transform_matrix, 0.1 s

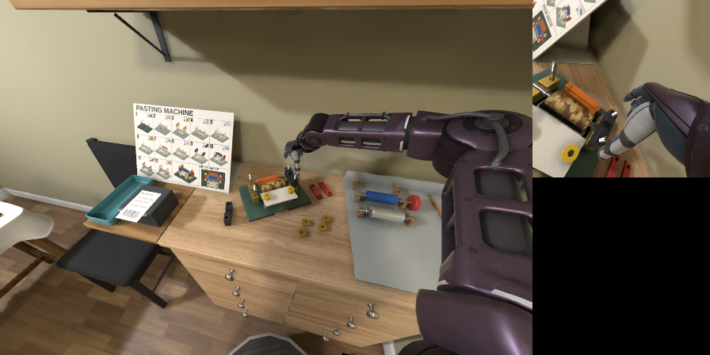R 601 -180 136, 0 1 -100, 99 17 0, 60, tips 12 -10 103, 12 89 103, 5 37 62, -8 34 55, -18 32 50. Base. Camera 133 -16 525, 72 -12 -68, -16 -99 0
matrix: -0.170 0.985 -0.004 0.601 0.985 0.170 0.005 -0.180 0.006 -0.004 -1.000 0.136; gripper: 0.060; thumb: 0.012 -0.010 0.103; index: 0.012 0.089 0.103; middle: 0.005 0.037 0.062; ring: -0.008 0.034 0.055; little: -0.018 0.032 0.050
base: 0.000 0.000 0.000

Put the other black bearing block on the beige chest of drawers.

matrix: -0.175 0.985 -0.002 0.603 0.985 0.175 0.003 -0.188 0.003 -0.002 -1.000 0.131; gripper: 0.061; little: -0.017 0.033 0.049
